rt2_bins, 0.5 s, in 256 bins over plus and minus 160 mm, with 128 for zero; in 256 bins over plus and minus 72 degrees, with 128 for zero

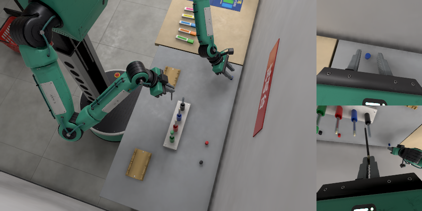R 549 -117 1130, 52 32 -79, -53 85 -1, 5. L 755 202 905, 70 8 -71, 12 -99 0, 40. Base. Camera 758 -580 2142, -21 34 -92, 90 43 -4

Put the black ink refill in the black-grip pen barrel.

0 158 154 134 129 128 128 255 135 130 104 128 128 128 163 128 128 128
